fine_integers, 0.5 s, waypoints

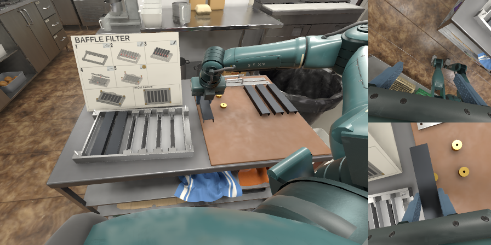R 501 -362 86, 32 -15 -94, -42 -91 1, 35. L 337 277 239, 0 1 -100, 0 -100 -1, 110. Base. Head -30 46. Camera 99 -40 491, 60 -35 -72, -50 -87 0
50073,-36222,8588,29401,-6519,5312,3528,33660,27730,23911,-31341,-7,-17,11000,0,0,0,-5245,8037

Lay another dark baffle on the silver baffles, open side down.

54717,-17669,8596,29399,-6654,5197,0,33662,27744,23894,-31347,-5,-14,11000,2,20,0,-5240,8036
